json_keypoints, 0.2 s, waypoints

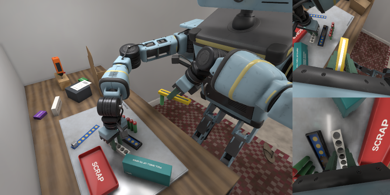R 595 -145 36, 1 1 -100, 96 29 1, 26. L 360 -68 241, 17 -55 -82, -96 -28 -1, 24. Base. Camera 736 298 591, -46 -68 -57, -81 58 -3
{"right": {"points": [594.0, -146.2, 155.9, 573.6, -151.1, 35.6, 617.2, -138.1, 36.2]}, "left": {"points": [339.3, -1.8, 339.4, 338.3, -74.3, 241.3, 380.9, -61.7, 241.6]}, "base": [0.0, 0.0, 0.000]}

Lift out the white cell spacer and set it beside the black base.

{"right": {"points": [593.7, -146.4, 155.3, 565.6, -153.7, 34.9, 624.6, -136.1, 35.8]}, "left": {"points": [339.3, -1.5, 339.4, 343.1, -72.7, 241.4, 376.2, -62.9, 241.6]}, "base": [-0.1, -0.1, 0.000]}
